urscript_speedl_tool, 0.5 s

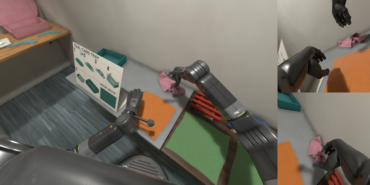R 211 486 453, 0 100 8, 3 -8 100, 35, tips 15 22 124, 21 72 126, 4 72 126, -13 72 122, -27 75 110. L 5 551 374, 13 81 57, -18 59 -79, 36, tips 15 -22 124, 21 -72 126, 4 -73 125, -12 -73 121, -27 -75 109. Base. Head 14 52. Camera 1443, 0 79 61, 100 0 0

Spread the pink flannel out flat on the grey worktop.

speedl(in_tool([0.044, 0.100, 0.116, 0.15, 0.00, 0.04]), a=5) # right
rq_move(162) # right
set_thumb([0.000, 0.000, 0.000]) # right
set_index([0.000, 0.000, 0.000]) # right
set_middle([0.000, 0.000, 0.000]) # right
set_ring([0.000, 0.000, 0.000]) # right
set_little([0.000, 0.000, 0.000]) # right
speedl(in_tool([0.000, -0.001, 0.002, 0.00, 0.00, 0.00]), a=5) # left
rq_move(158) # left
set_thumb([0.000, 0.000, 0.000]) # left
set_index([0.000, 0.000, 0.000]) # left
set_middle([0.000, 0.000, 0.000]) # left
set_ring([0.000, 0.000, 0.000]) # left
set_little([0.000, 0.000, 0.000]) # left
set_base([0.000, 0.000, 0.000])
set_head([0.00, 0.00])
